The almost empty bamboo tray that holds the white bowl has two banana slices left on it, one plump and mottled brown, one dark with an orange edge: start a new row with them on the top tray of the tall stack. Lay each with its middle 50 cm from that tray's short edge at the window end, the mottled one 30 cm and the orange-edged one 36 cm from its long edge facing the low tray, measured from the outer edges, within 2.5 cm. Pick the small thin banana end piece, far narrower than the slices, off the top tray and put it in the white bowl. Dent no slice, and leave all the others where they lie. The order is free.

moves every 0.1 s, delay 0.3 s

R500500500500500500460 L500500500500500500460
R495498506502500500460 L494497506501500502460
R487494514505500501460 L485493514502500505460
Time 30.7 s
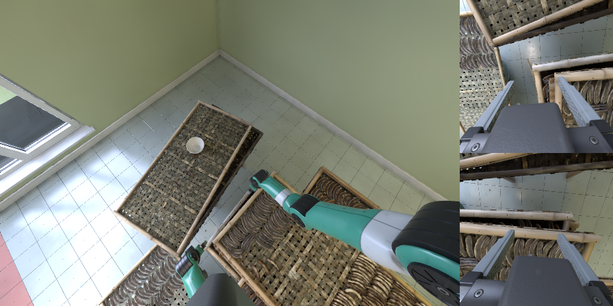C569 R535732286500600500569500572080e561627251 L460732205500600500569500572080e491628175

R474488525509500502460 L472487527504500509468
R463482533513500504473 L463481537505500513500
R455477537515500505500 L458476545507500515500
R451474537515500506500 L458472549508500516500
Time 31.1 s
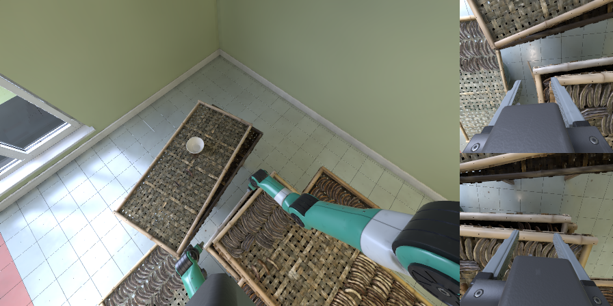C569 R533731289500600503569498572056e560627251 L457731208497600501569501572046e491628176

R448472534515500507500 L460470551509500515500
R446471530514500509500 L463467552510500515500
R445469526514500510500 L467465553510500514500
R444467523513499510500 L470463553511500514500
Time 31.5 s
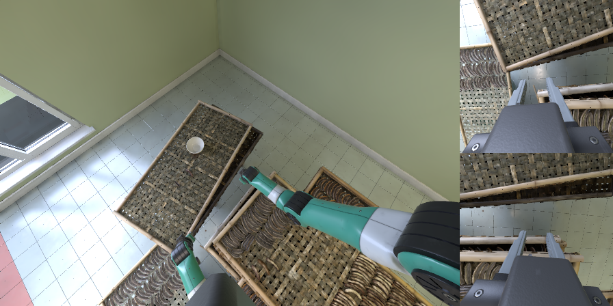C569 R518723301494598520569490571036e556626253 L443723223480597509568507573036e489627180

R444466518512499511500 L473461554512500513500
R443464515512499511500 L476460554512500512500
R444464510511499512500 L480458553513500512500
R444462508510499513500 L482456553513500511500
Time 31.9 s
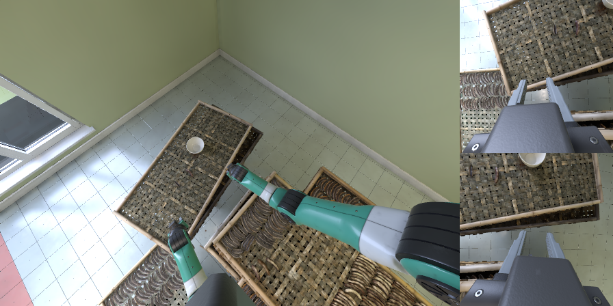C569 R499712310484592536570486569036e550624255 L432710241464591521567510574036e486625185

R445461503509499513500 L486454553513501511500
R445460501508498514500 L488453552514501510500
R446459497508498514500 L491452551514502510500
R447459494507498514500 L494453548514502509500
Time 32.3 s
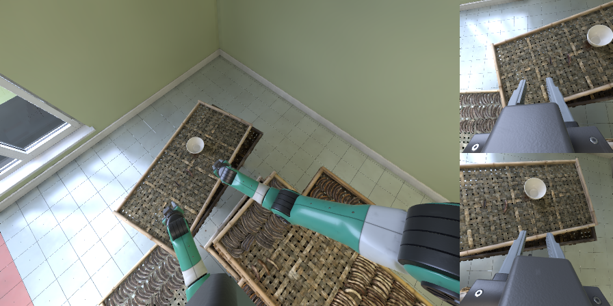C569 R479699314471583547572487568036e545623255 L425696259452581533565508575036e485623191

R448459491506498514500 L497457543513502508500
R451460489506497514500 L499463536511501506500
R457463488505497513500 L500474525507501504500
R464468489504498511500 L500485513504501502500
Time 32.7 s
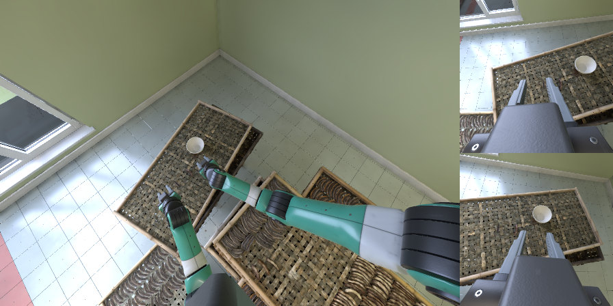C569 R461685313457573553572492569036e539621254 L422680277444569546566503575036e485621196

R475478492502499507500
R487489495
R496496498
L500501500
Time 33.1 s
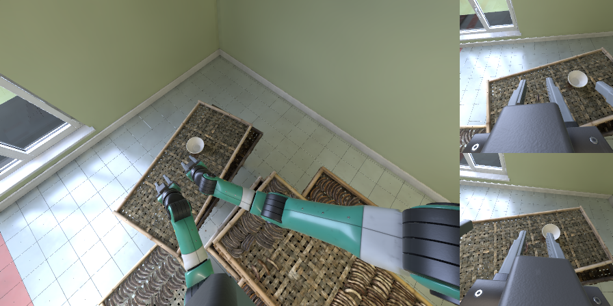C569 R446673309446563556571499570036e535619252 L422671285441562552567500574036e485619200

hold
hold
hold
B505501500
B517502500
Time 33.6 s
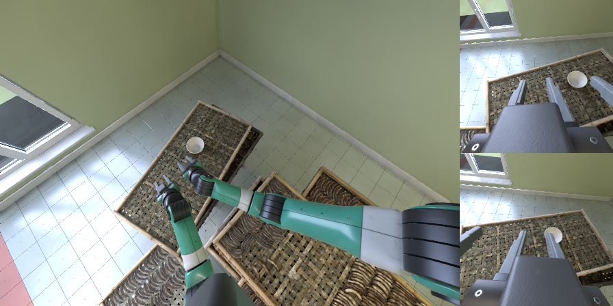C569 R444671308445562556571500571036e534618252 L422671285442562553567500574036e485619199

B532505500
B546507500
B554508500
B556508500
B550507500
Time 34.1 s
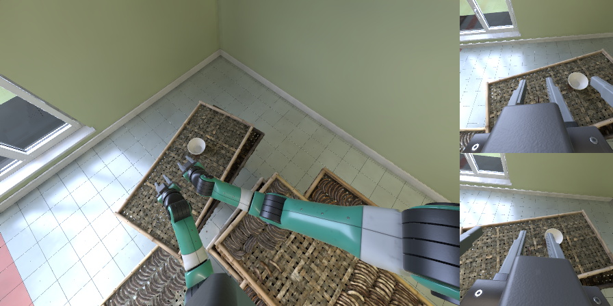C569 R445671308445562556571500571036e534618252 L422671285442562553567500574036e485619199

B539506500
B524504500
hold
hold
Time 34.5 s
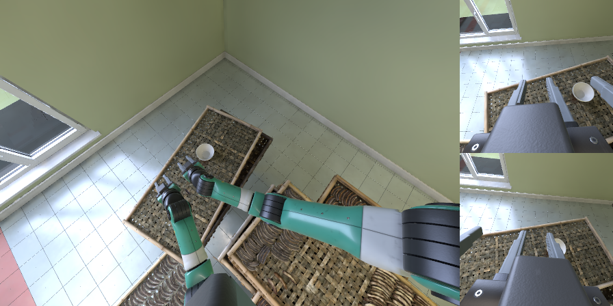C569 R444671308445562556571500571036e534618252 L421671285441561553567500574036e485619199

hold
hold
hold
hold
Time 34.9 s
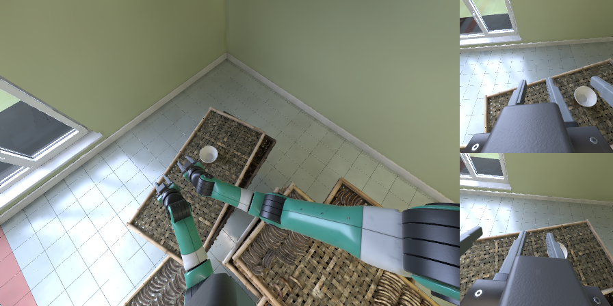C569 R444671308445562556571500571036e534618252 L422671285442562553567500574036e485619199

R500501500 L500501500
R500503500e500503500 L500503500e500503500
R500508500e500508500 L500508500e500508500
R500514500e500515500 L500514500e500515500
R500520500e500521500 L500520500e500521500
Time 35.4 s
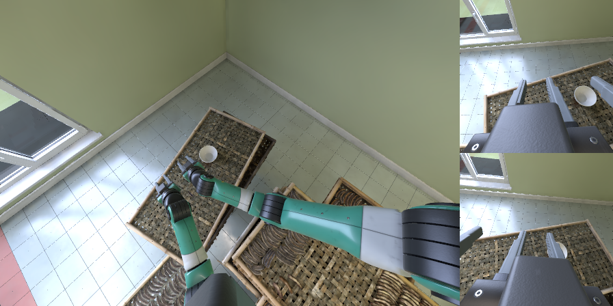C569 R444671308445562556571500571036e534618252 L422671285442562553567500574036e485619199

R500525500e500525500 L500525500e500525500
R500529500e499526500 L500529500e500526501
R500532500e498525501 L500533500e499525502
R500531500e498525501 L500531500e499525501
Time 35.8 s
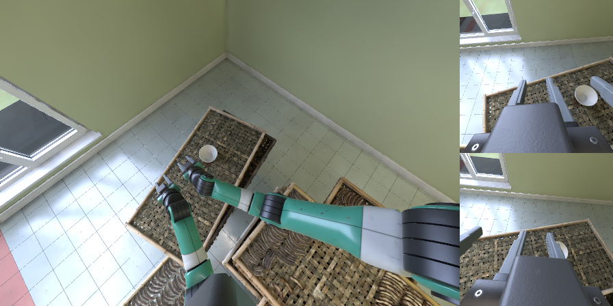C569 R444671308445562556571500571036e534618252 L422671285442562553567500574036e485619199

R500528500e499525500 L500528500e500525501
R500525500e500526500 L500524500e500526500
R500525500e500526500 L500524500e500526500
R500526500e500526500 L500526500e500526500
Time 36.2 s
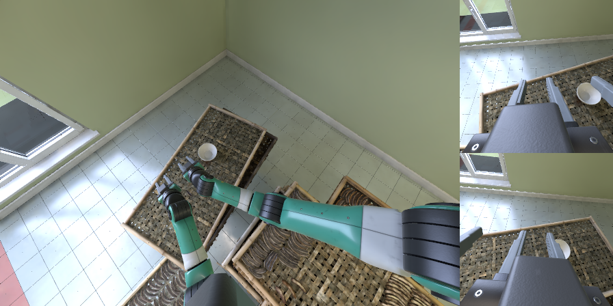C569 R444673308445562556571500570036e533618252 L422673285441562553567500574036e485619200

R500526500e500526500 L500526500e500526500
R500526500e500526500 L500527500e500526500
R500525500e500526500 L500525500e500526500
R500525500e500526500 L500525500e500526500
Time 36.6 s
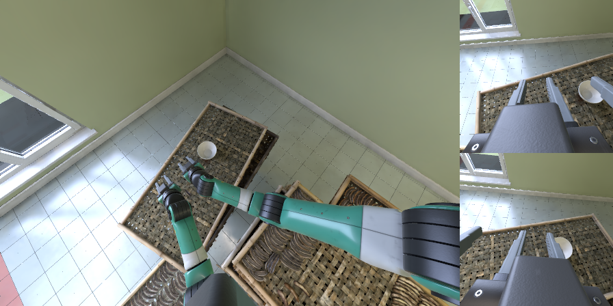C569 R444673308445562556571500571036e533618252 L422673285442562553567500574036e485619200

R500526500e500526500 L500525500e500526500
R500525500e500526500 L500525500e500526500
R500526500e500526500 L500526500e500526500
R500526500e500526500 L500527500e500526500
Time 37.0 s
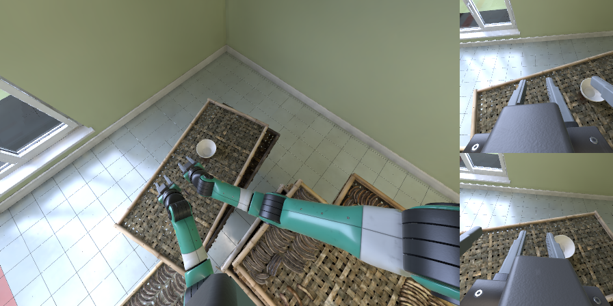C569 R444673308445562556571500571036e533618252 L422673285441562553567500574036e484619200

R500527500e500526500 L500527500e500526500
R500526500e500526500 L500526500e500526500
R500525500e500526500 L500525500e500526500
R500525500e500526500 L500525500e500526500
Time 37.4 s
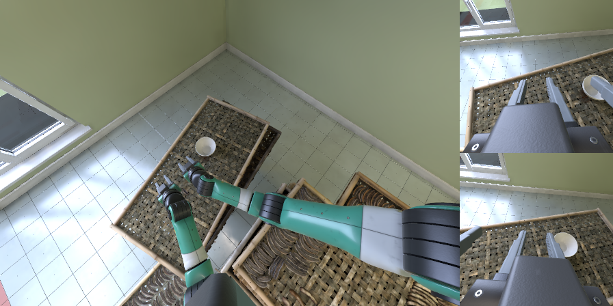C569 R444673308445562556571500571036e533619252 L422673285442562553567500574036e484620200

R500525500e500526500 L500525500e500526500
R500526500e500526500 L500526500e500526500
R500525500e500526500 L500525500e500526500
R500524500e500526500 L500524500e500526500
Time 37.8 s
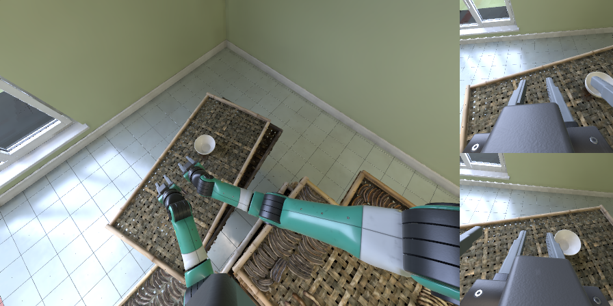C569 R444673308445562556571500571036e533618252 L422673285442562553567500574036e485619200

R500521500e501527499 L500521500e501527499
R500516500e502523499 L500516500e501523499
R500510500e501515499 L500510500e501515499
hold
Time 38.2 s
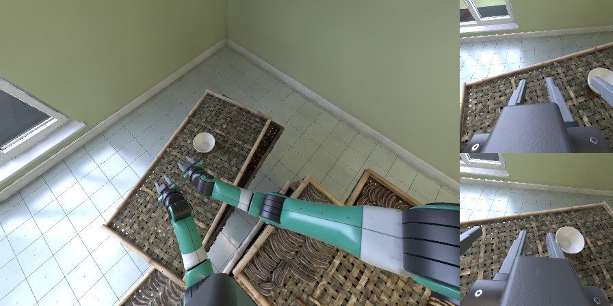C569 R444673308445562556571500571036e533618252 L422673285442562553567500574036e484619200

hold
hold
hold
R500502500 L500501500
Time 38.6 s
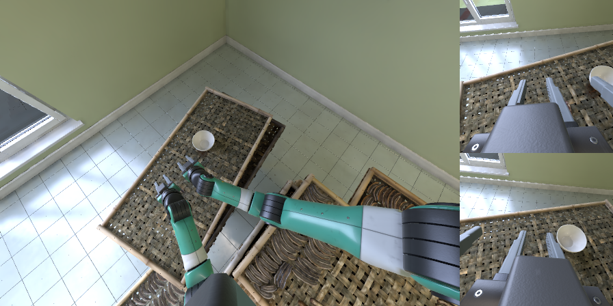C569 R444671308445562556571500571036e534618252 L422671285442562553567500574036e485619199

R500504500e500504500 L500504500e500504500
R500509500e500509500 L500509500e500509500
R500515500e500516500 L500515500e500516500
R500521500e500521500 L500521500e500521500
R500526500e500525500 L500526500e500525500
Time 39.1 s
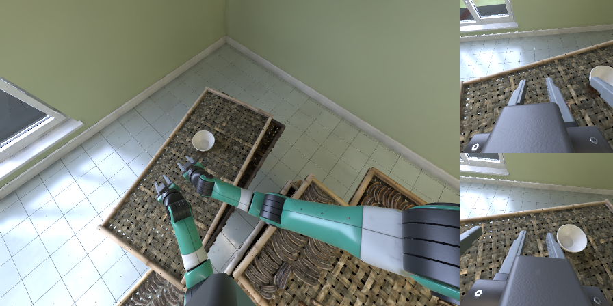C569 R444671308445562556571500571036e534618252 L422671285442562553567500574036e485619199

R500530500e499526500 L500531500e500526501
R500533500e498526500 L500533500e499526501
R500531500e499526500 L500531500e500526501
R500529500e500526500 L500528500e500526500
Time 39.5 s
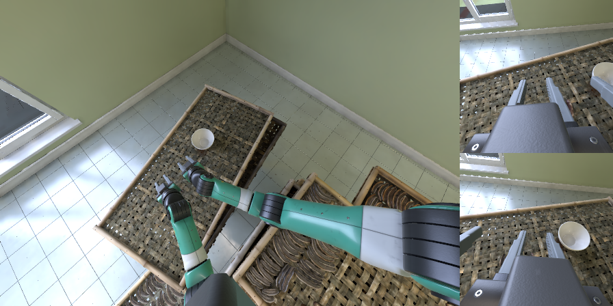C569 R444672308445562556571500571036e534617252 L422671285442562553567500574036e485618199

R500526500e500526500 L500526500e500526500
R500525500e501526500 L500525500e500526500
R500526500e500526500 L500526500e500526500
R500527500e500526500 L500527500e500526500
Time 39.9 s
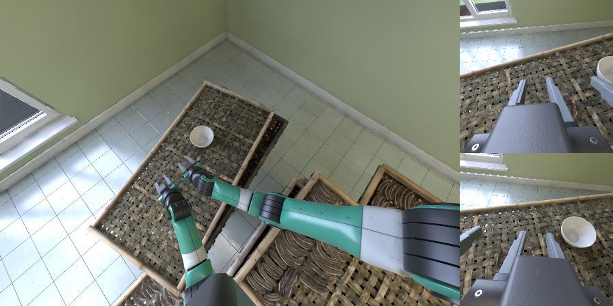C569 R444673308445562556571500571036e533617252 L422673285441562553567500574036e484618200

R500527500e500526500 L500527500e500526500
R500527500e500526500 L500527500e500526500
R500525500e500526500 L500525500e500526500
R500525500e501526500 L500525500e500526500
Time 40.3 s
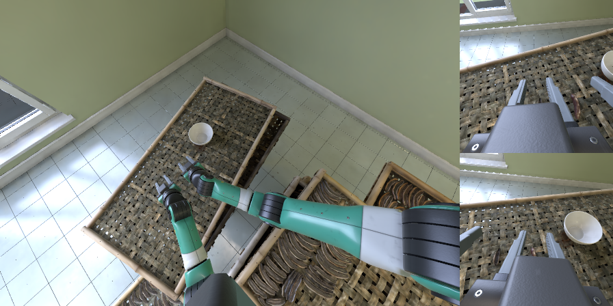C569 R444673308445562556571500571036e533617252 L422673285442562553567500574036e484618200

R500525500e500526500 L500525500e500526500
R500527500e500526500 L500527500e500526500
R500526500e500527500 L500526500e500526500
R500527500e500527500 L500527500e500527500
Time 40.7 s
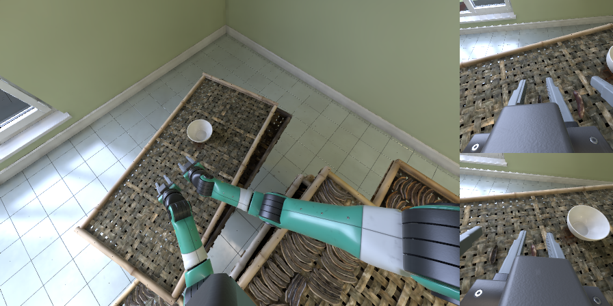C569 R444673308445562556571500571036e533617252 L422673285442562553567500574036e484618200

R500526500e501527500 L500526500e500527500
R500527500e500527500 L500527500e500527500
R500526500e500527500 L500526500e500527500
R500526500e500527500 L500526500e500527500
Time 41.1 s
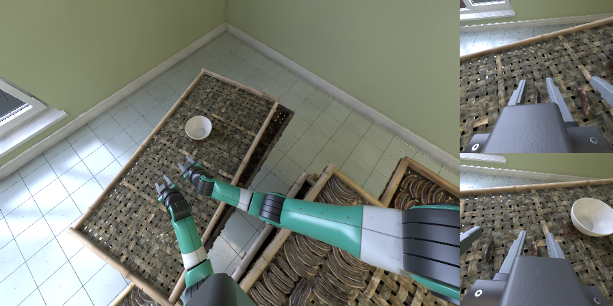C569 R444673308445562556571500571036e533618252 L421673285442562553567500574036e484619200

R500526500e500527500 L500526500e500527500
R500526499e501527500 L501526500e500527499
R500523500e501527499 L501523500e501527499
R500518500e502526499 L500519500e501525498
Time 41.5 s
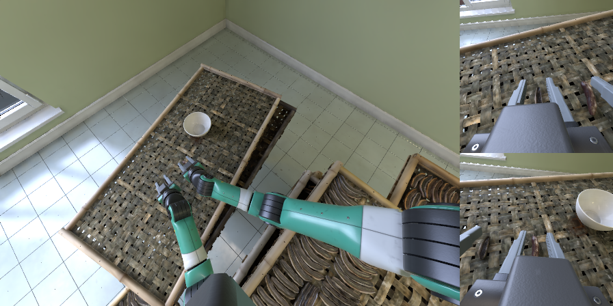C569 R444673308445562556571500571036e533617252 L421673285442562553567500574036e484618200

R500513500e502519499 L500513500e500518499
hold
hold
hold
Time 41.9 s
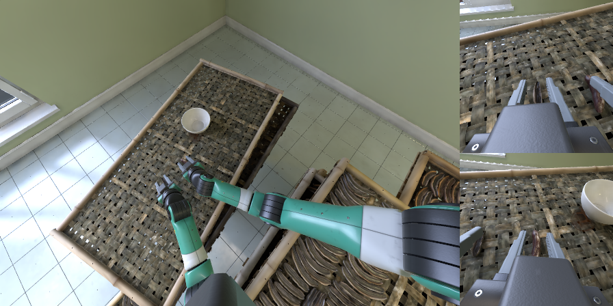C569 R444671308445562556571500571036e533617252 L422671285442562553567500574036e485618200

R500508502497500498489 L499508500498500497491
R501515504495500495500 L498515500495499495500
R501520504493500493500 L498521500494499493500
R501521503493500493500 L499521501494500493500
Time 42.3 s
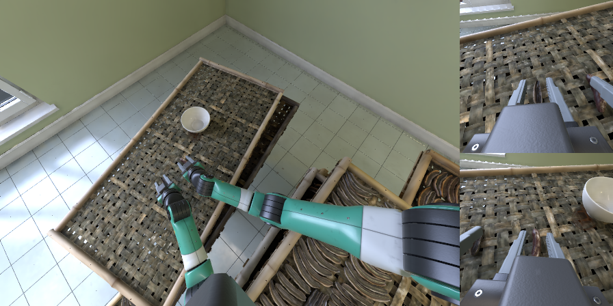C569 R444671308445562556571500571036e534618252 L422671285442562553567500574036e485619199

R501520501494500494500 L501521500494500494500
R501518499495500495500 L501518499495500495500
R501512500 L501512499
L500506500499500498500
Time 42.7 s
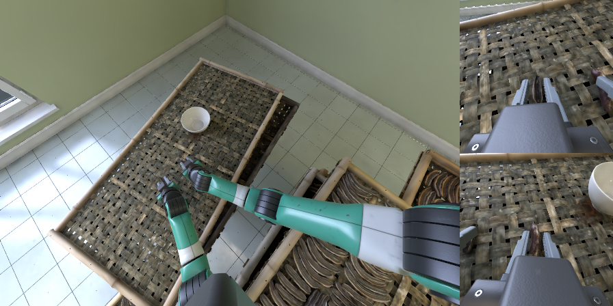C569 R445679309450570550571500571025e528614255 L421679285447570548566500575027e481615205

hold
R501501499
hold
R500500500500500500497 L500500500500500500497
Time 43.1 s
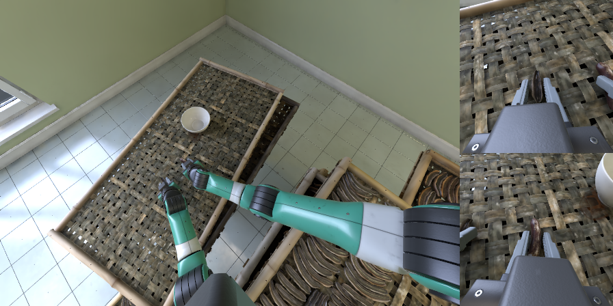C569 R445681309452573549571500571025e526612257 L421682285449573546566500575027e480613207

R500500500500500500496 L500500500500500500496
hold
R500500500500500500497
L500500500500500500497
hold
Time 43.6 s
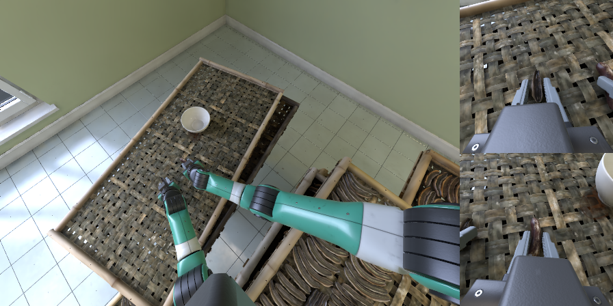C569 R445681309452573549571500571021e526612257 L421682285449573546566500575026e480613207

L500500500500500500497
R500501500500500500497
R500500500500500500496
R500500500500500500509
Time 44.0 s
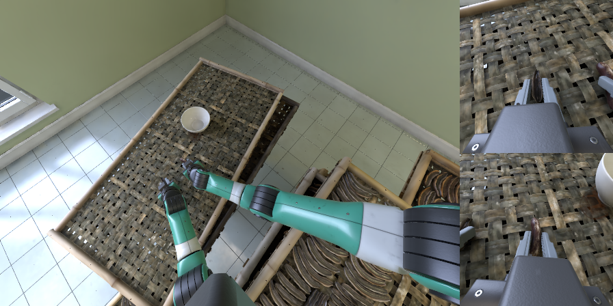C569 R445681309452573549571500571019e526612257 L421682285449573546566500575020e480613207

R500500500500500500497
R500500500500500500496
R500500500500500500509
hold
R500500500500500500497
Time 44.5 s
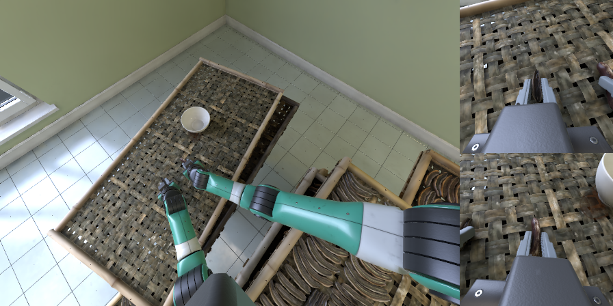C569 R445681309452573549571500571017e526612257 L421682285449573546566500575018e480613207

R500500500500500500509
hold
hold
hold
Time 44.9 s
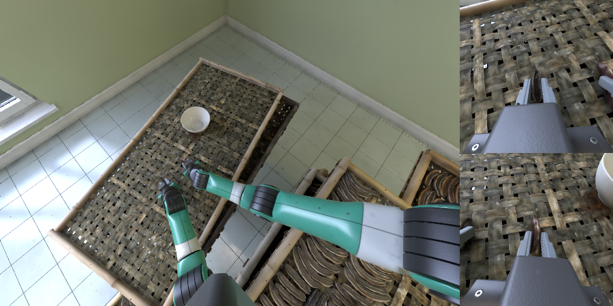C569 R445681309452573549571500571017e526612257 L421682285449573546566500575018e480613207

hold
R500499500 L500499500
R500496500e500495500 L500495500e500495500
R500490500e500489500 L500490500e500489500
R500483500e499482500 L500483500e500482501
R500477500e500478500 L500477500e500477500
R500471500e502476500 L500471500e501476499
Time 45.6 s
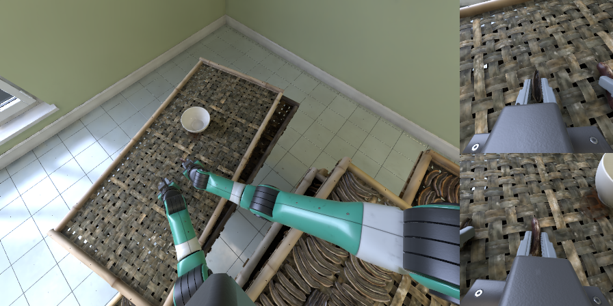C569 R445681309452573549571500571017e526612257 L421681285449573546566500575018e480613207

R500468500e503476499 L500468500e501476497
R500469500e502476499 L500469500e501475498
R500472500e501474500 L500472499e500474499
R500472500e501473500 L500472499e500473500
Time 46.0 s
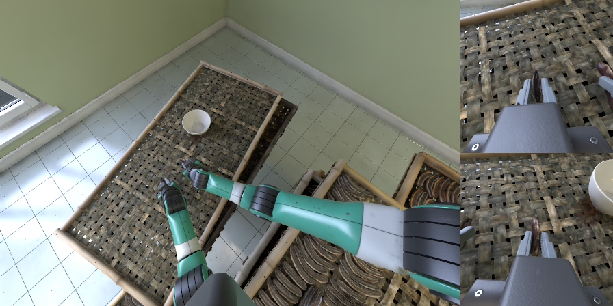C569 R445681309452573548571500571017e526612257 L421681285449573546566500575018e480613207

R500472500e500473500 L500472500e500473500
R500473500e500473500 L500474500e500473501
R500474500e500473500 L500474500e500473501
R500474500e500473500 L500474500e500473501
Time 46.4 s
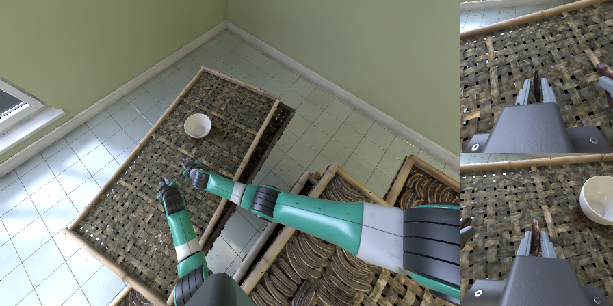C569 R445680309452573548571500571017e527613256 L421680285449573546566500575018e480614206

R500473500e500473500 L500472500e500473500
R500473500e500473500 L500473500e500473500
R500473500e500473500 L500473500e500473500
R500474500e500473500 L500474500e500473501
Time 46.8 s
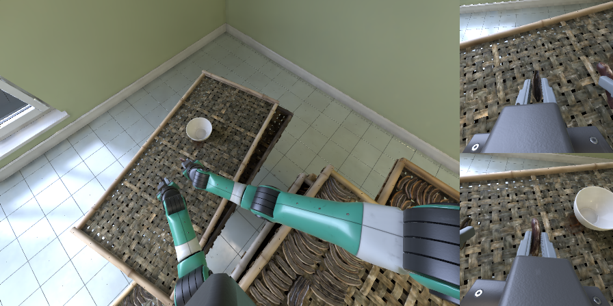C569 R445680309452573548571500571017e527613256 L421680285449573546566500575018e480614206

R500473500e500474500 L500473500e500473500
R500473500e500474500 L500473500e500473500
R500474500e500473500 L500474500e500473501
R500474500e500473500 L500474500e500473501
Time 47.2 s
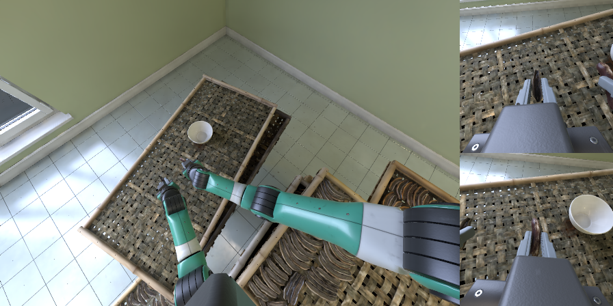C569 R445680309452573548571500571017e527613256 L421680285449573546566500575018e480614206

R500474500e500473500 L500474500e500473501
R500476500e499472501 L500476500e499472502
R500481500e497472502 L500481500e498472503
R500487500e497479502 L500488500e498479503
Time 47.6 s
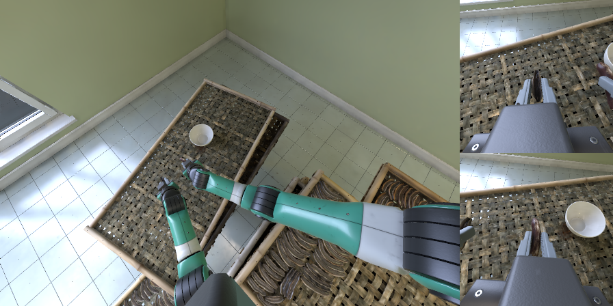C569 R445680309452573548571500571017e527613256 L421680285449573546566500575018e480614206

L500494500
hold
hold
hold
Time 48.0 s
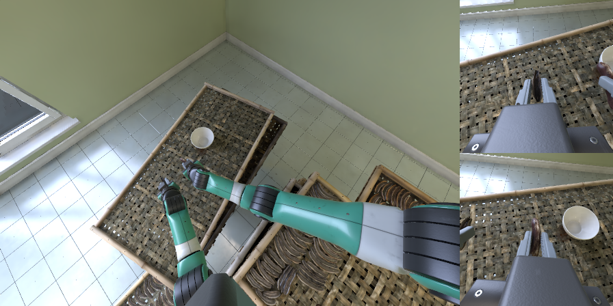C569 R445681309452573549571500571017e526612257 L421682285449573546566500575018e480613207

R506498509 L507497504500500501500
R513495518500501501500 L515494507500500503500
R524491529501501503500 L526488513502500505500
R531486535502501504500 L534483516503500507500
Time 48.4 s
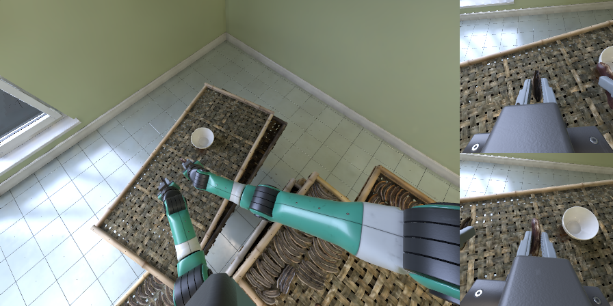C569 R445682309452573549571500571017e526612257 L421682285449573546566500575018e480613207

R537482537503500505500 L539479517505499508500
R540478536504499505500 L540476516506499508500
R541474532506498505500 L539473514508498508500
R540473527506498505500 L537473511509498508500
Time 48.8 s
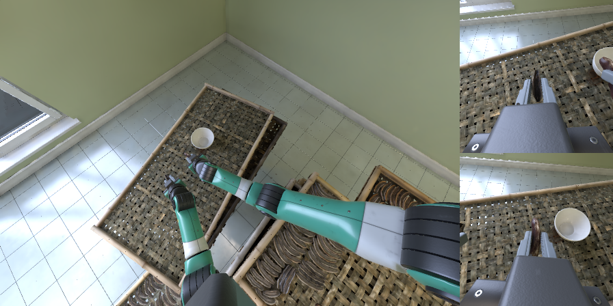C569 R451679317450571549571501570017e533616258 L428678288445570547566502575018e485615207

R533475520506498504500 L530476508508498507500
R525480514505499503500 L522482506506499505500
R514487508 L511489504
R506494504502500501500 L505495501502500501500
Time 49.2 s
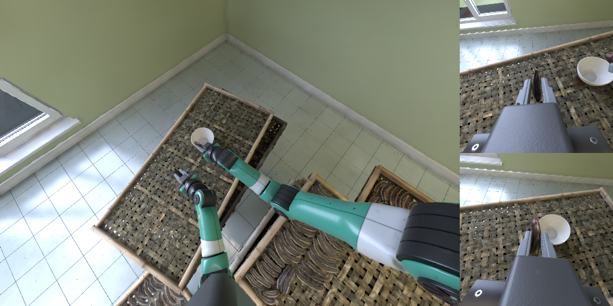C569 R467670329445565552570502572017e548623257 L444669294437559552564501577018e495619204

hold
L500500500
hold
hold
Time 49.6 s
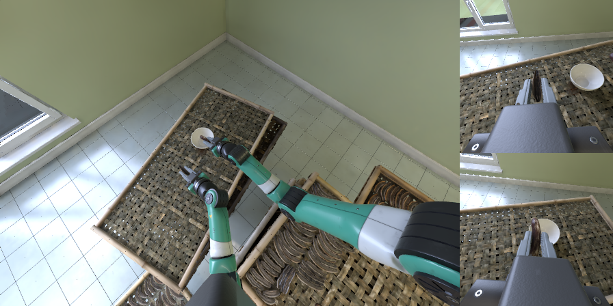C569 R472666332443562554569500572017e551624256 L448665295435554553564500577018e497619203

B497499500
B493499499
B487498498
B482497497
